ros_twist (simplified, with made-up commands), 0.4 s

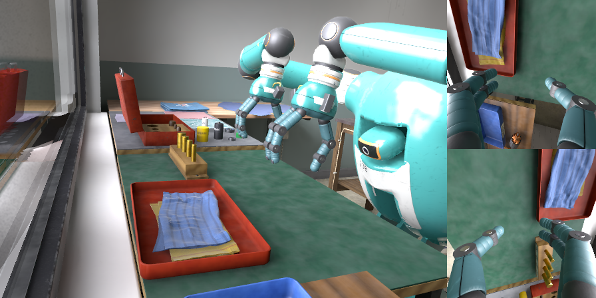R 476 -88 171, 17 -1 -98, 98 -5 17, 59, tips 0 -38 146, 12 37 147, -12 37 146. L 511 157 176, 26 -2 -97, -97 4 -26, 80, tips 0 49 145, 12 -48 147, -12 -48 147. Base. Camera 865 696 349, -35 -90 -25, -94 34 6

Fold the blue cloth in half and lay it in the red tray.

right_twist: {linear: {x: -0.076, y: -0.041, z: 0.018}, angular: {x: 0.02, y: 0.10, z: 0.00}}
right_gripper: {position: 0.061}
right_thumb: {thumb_x: 0.000, thumb_y: 0.000, thumb_z: 0.000}
right_index: {index_x: 0.000, index_y: 0.000, index_z: 0.000}
right_middle: {middle_x: 0.000, middle_y: 0.000, middle_z: 0.000}
left_twist: {linear: {x: 0.000, y: 0.000, z: 0.000}, angular: {x: 0.00, y: 0.00, z: 0.00}}
left_gripper: {position: 0.081}
left_thumb: {thumb_x: 0.000, thumb_y: 0.000, thumb_z: 0.000}
left_index: {index_x: 0.000, index_y: 0.000, index_z: 0.000}
left_middle: {middle_x: 0.000, middle_y: 0.000, middle_z: 0.000}
cmd_vel: {linear: {x: 0.000, y: 0.000}, angular: {z: 0.000}}
